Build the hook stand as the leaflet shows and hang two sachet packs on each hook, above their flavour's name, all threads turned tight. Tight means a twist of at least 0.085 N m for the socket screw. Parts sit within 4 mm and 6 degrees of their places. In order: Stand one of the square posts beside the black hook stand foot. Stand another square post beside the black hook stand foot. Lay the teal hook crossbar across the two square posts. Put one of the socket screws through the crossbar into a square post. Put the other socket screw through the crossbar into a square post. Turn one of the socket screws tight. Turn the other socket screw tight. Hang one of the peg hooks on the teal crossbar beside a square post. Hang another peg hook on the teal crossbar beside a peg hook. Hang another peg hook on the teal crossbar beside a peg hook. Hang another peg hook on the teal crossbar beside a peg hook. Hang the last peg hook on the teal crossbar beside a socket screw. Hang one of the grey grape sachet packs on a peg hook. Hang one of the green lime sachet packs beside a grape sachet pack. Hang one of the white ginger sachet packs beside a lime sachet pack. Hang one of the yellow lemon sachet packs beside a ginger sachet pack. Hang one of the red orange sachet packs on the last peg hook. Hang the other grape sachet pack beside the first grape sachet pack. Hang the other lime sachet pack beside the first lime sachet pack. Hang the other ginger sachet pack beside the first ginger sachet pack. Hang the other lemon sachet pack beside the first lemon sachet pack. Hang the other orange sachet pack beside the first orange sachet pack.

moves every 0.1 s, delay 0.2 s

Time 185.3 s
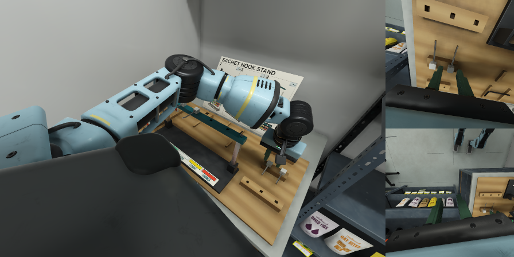C542 R591561243500600501414500551032e617524173 L575615332510599511427500568033e497541343 E551541

hold
hold
L502508504
L504516507
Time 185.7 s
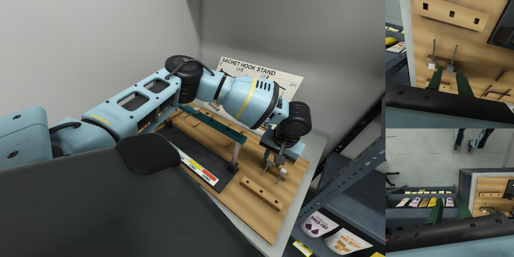C542 R591561244500600501414500551032e617524173 L575615332511599512427500568033e497542344 E551541

L505518507
L504513506
L503508504
hold
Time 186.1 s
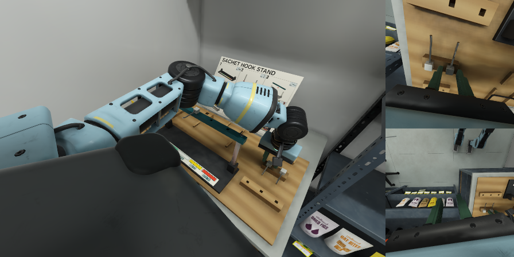C542 R591561243500600501414500551032e617524173 L576621334510599512427500568033e498545343 E551541

L500501500e502497499
L500501500500500500467
hold
hold
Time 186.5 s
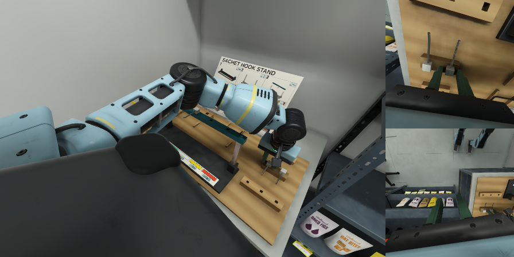C542 R591561244501600501414500551032e617524173 L577623335511599512427500568031e499546343 E551541

hold
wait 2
L500495500
L500489500
L500486500
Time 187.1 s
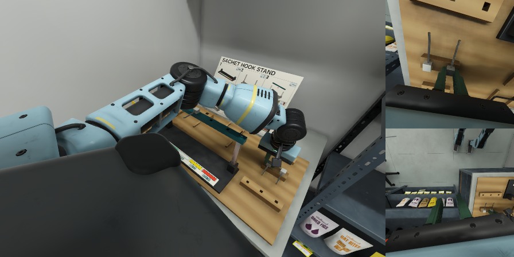C542 R591562244500600501414500551032e617524173 L577623335511599512427500568017e499546343 E551541

L499486498
L495476487
L490464477
L488454481e490473502
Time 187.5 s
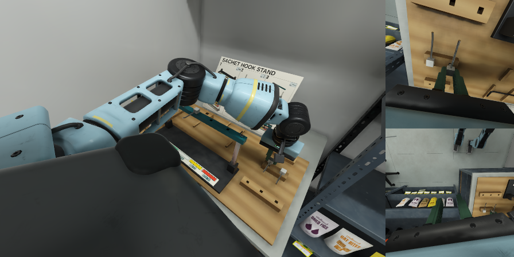C542 R591562244500600501414500551032e617524173 L577616334511599512427500568017e498543343 E551541

L489450492e488472502
L490447498e488472501
L488449500e487475501
L486447501e484476501
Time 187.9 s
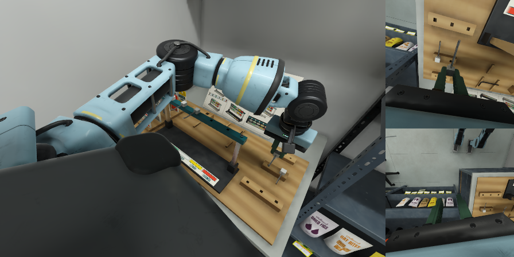C542 R591562244500600501414500551032e617524173 L572596328511599512427500568017e494533344 E551541

L481452504e480479502
L470465511e469486507
L459480519e458493511
L453493523
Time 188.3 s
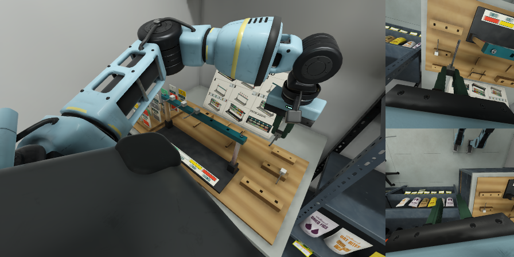C542 R591562244501600501414500551032e617524173 L565575330511599512427500568017e487523345 E551541

L452497525
L452500524
L452500524
L452500525
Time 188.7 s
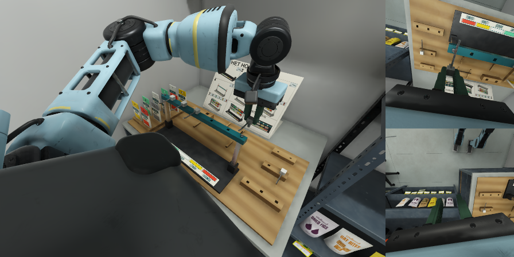C542 R591562244500600501414500551032e617524173 L545572339511599511427501568017e467523350 E551541

L454502524
L464508518
L476513512500501501500e475507498
L488510506e488503498
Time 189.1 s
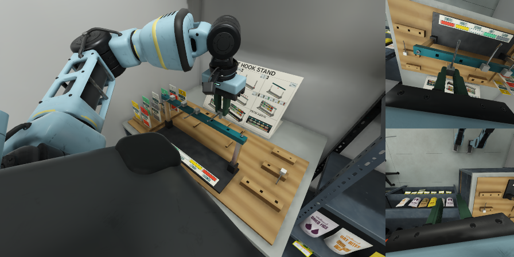C542 R591562244500600501414500551032e617524173 L525572349511599511427501568017e445529351 E551541

hold
L500500500
hold
hold
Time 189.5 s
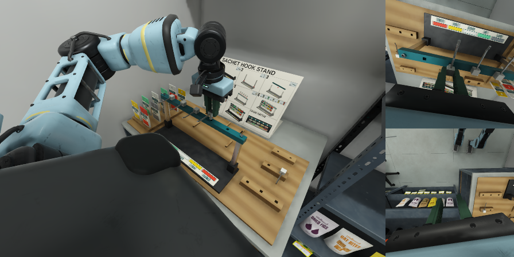C542 R590561243500600501414500551032e617524173 L520575351510599511427500569017e438531350 E551541

hold
L501501500
L501503500501500500500
L500504501
L500504500
L500504500
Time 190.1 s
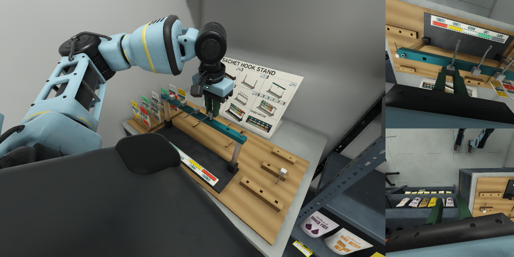C542 R591561243500600501414500551032e617524173 L520576351510599512427500569017e438531350 E551541

L500504500
L500506500
L500509500
L500509500
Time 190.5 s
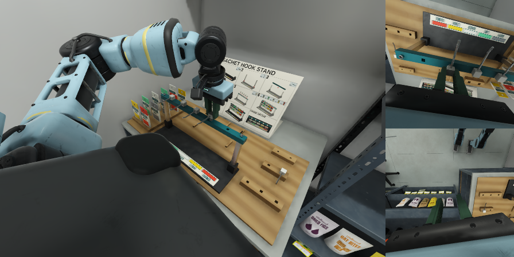C542 R591561243500600501414500551032e617524173 L520577351510599512427499569017e438531350 E551541

L500506500
hold
hold
L500502500500500500513
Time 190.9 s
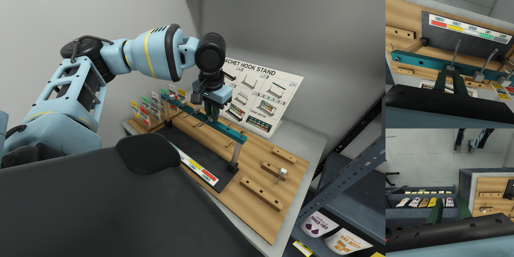C542 R591561243500600501414500551032e617524173 L520580351510599512427499569017e438533350 E551541

hold
hold
hold
L500497500
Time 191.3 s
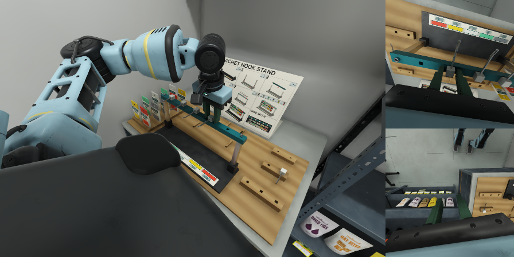C542 R591561243500600501414500551032e617524173 L520581351511599512427499569030e438533350 E551541

L501484497
L504471492
L516474481
L528485470e533482501
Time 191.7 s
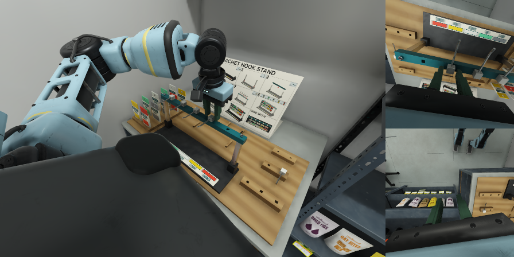C542 R591561243500600501414500551032e617524173 L520576350511599512427500569030e438532350 E551541

L536493465e541481501
L538498465e545483499
L539501465
L539500466
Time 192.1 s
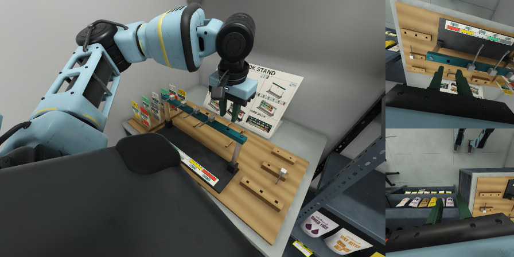C542 R591562244500600501414500551032e617524173 L533570338510599512427499569030e450525351 E551541

L539503467
L540508469500500499503e547493489
L540516476
L540524483501500498500
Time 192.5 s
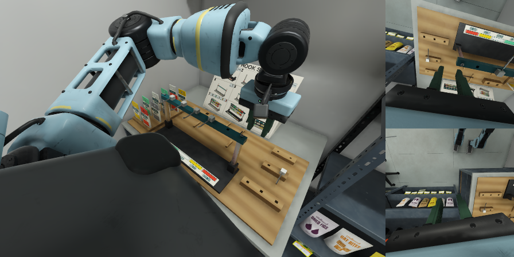C542 R591562244501600501414500551032e617524173 L550571324510599512427499569030e471520348 E551541

L537532491502500498500
L534537497502500498500
L533540500501500498500e527518492
L532541502501500497500e526519491
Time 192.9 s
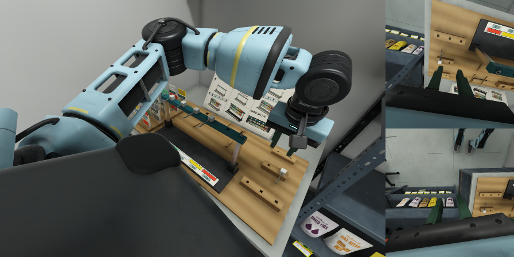C542 R591561244501600501414500551032e617524173 L566583317512598514427499568033e489522344 E551541

L529542505502500497500e523522492
L525544509e520525493
L519546515e514526495
L513542518
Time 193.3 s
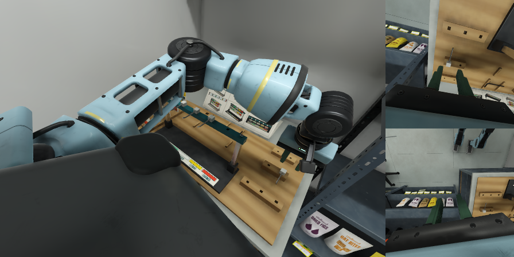C542 R591562244500600501414500551032e617524173 L580601318514598516427499568033e501531340 E551541

L505527513
L501510506
L500500502501500499500
hold
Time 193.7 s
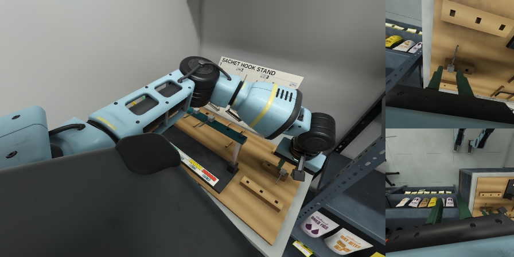C542 R591562244500600501414500551032e617524173 L584615323515598516427500568033e506541338 E551541

hold
L502509505
L504516508
L504517507
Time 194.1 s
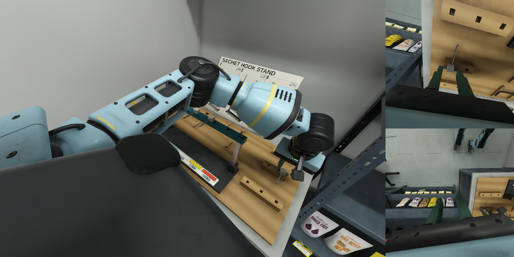C542 R591562244500600501414500551032e617524173 L585615324515597517427500568033e506541338 E551541

L504513506
L502509504
L501504502
hold
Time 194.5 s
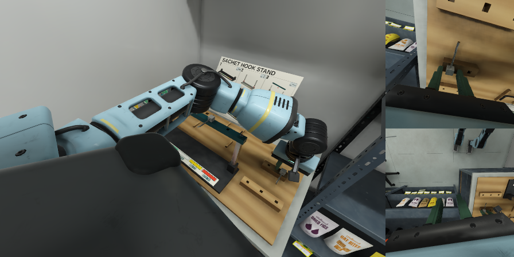C542 R591562244500600501414500551032e617524173 L586622327515597517427499568033e507545337 E551541

hold
L501500500500500500467
hold
hold
hold
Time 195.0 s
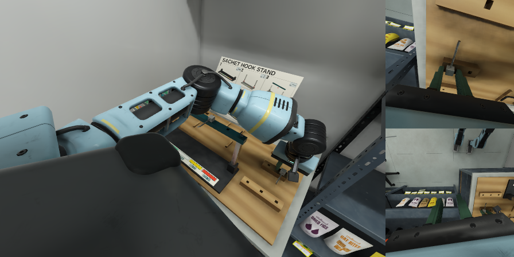C542 R591562244500600501414500551032e617524173 L586623327515597517427499568022e507546337 E551541

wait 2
L500495500
L499490500
L499487500
L499486498
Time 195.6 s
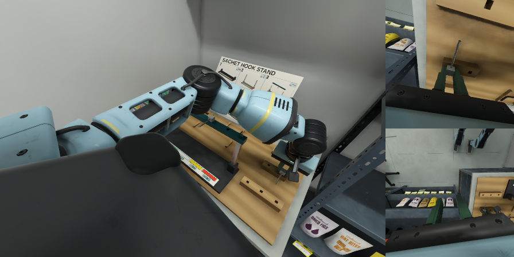C542 R591562244500600501414500551032e617524173 L586622327515597517427499568017e507546337 E551541

L494477488e498483501
L489467479e495476502
L486459485e489475504
L485456497e485476506
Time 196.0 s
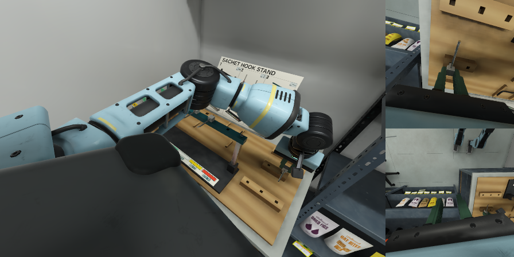C542 R591562243500600501414500551032e617524173 L585615324515597517427500568017e506541338 E551541

L484454505e482476507
L484455506e480478507
L484452506e482476504
L482455506e481479504
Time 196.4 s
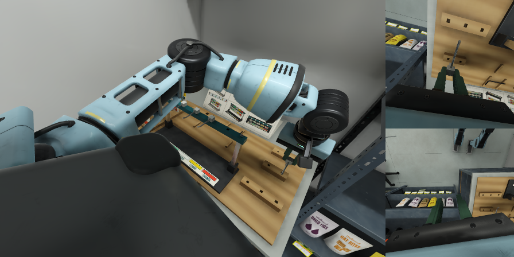C542 R591562244500600501414500551032e617524173 L579596322515597517427500568017e500530340 E551541

L476461509e476482506
L469468512
L462480516
L457491518
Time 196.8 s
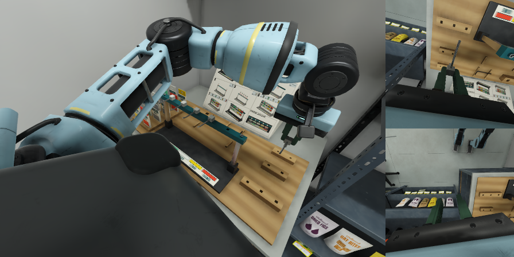C542 R591562244500600501414500551032e617524173 L571577325516597517427500568017e490521343 E551541

L455497518
L454499518e453505510
L454500519e451507508
L456502518e453510505
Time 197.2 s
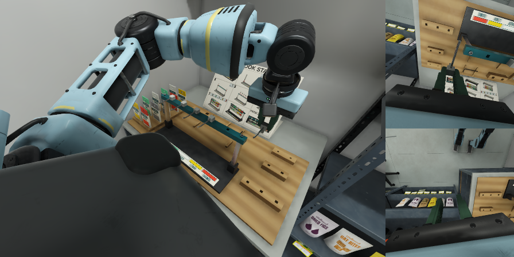C542 R591562244500600501414500551032e617524173 L553571332516597517427500568017e472521348 E551541

L467508513e464511503
L480514508e478508502
L491511504
hold
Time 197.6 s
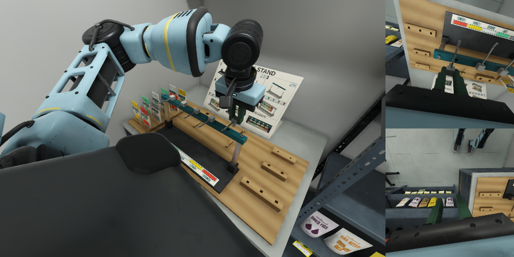C542 R591562244501600501414500551032e617524173 L535573339516597517427500568017e453525351 E551541

hold
L500500500
hold
L500501501
L500502500500501500500
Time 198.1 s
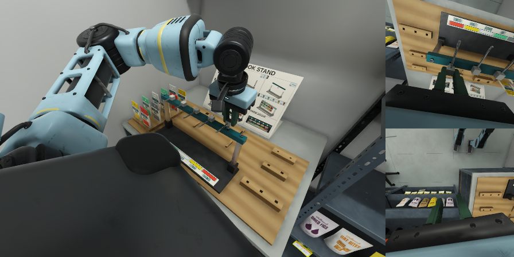C542 R591562244500600501414500551032e617524173 L533575340515597517427500568017e450526351 E551541

L500504500
L500504500
L500504500
L500504500
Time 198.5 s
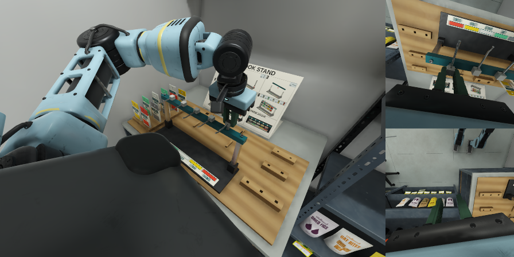C542 R591562244500600501414500551032e617524173 L533576340515597516428500569017e450527351 E551541

L500507500
L500509500
L500509500
L500506500
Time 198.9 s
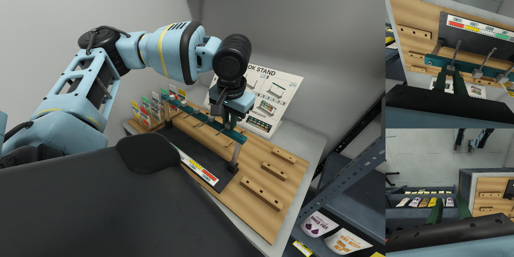C542 R591562244500600501414500551032e617524173 L533579340515597516428500569017e450527351 E551541

hold
hold
L500501500500500500513
hold
hold
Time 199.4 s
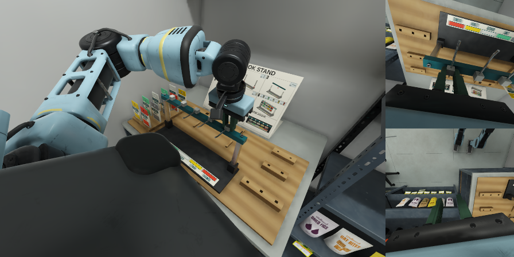C542 R591562244500600501414500551032e617524173 L533581340515597517428500569017e450528351 E551541

hold
L500492499
L502477496
L497471502500500500536
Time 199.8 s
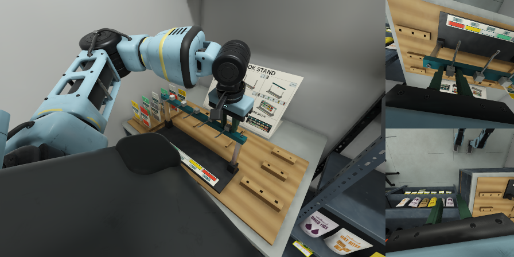C542 R591562244500600501414500551032e617524173 L533581340515597516428500569030e450529351 E551541

L486475515501501499500
L476483529501503499500
L471489537501503499500
L470494539501503499500e465512494
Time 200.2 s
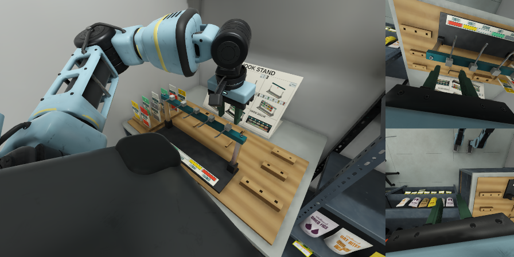C542 R591562244500600501414500551032e617524173 L530571342516597517428500569053e447526351 E551541

L470495540502503498500e466511492
L470494540502503498500e470511492
L470494539501503499500
L470494540501503499500
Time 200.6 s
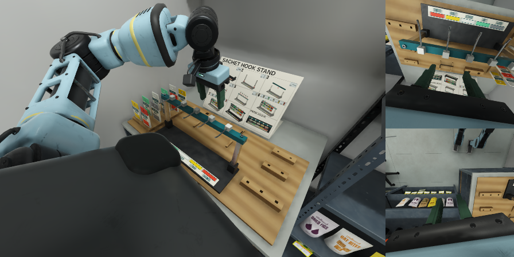C542 R591562244500600501414500551032e617524173 L518567358519596518432500573066e432531348 E551541

L470495540502502499500
L470494540502502499500
L471493539502503499500
L477496530
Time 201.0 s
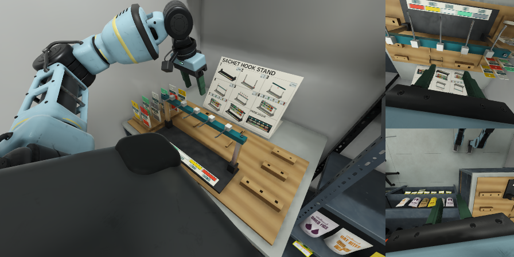C542 R591562244500600501414500551032e617524173 L504565376522596518435501576066e422536345 E551541

L489499515
hold
hold
L500499499500500500500
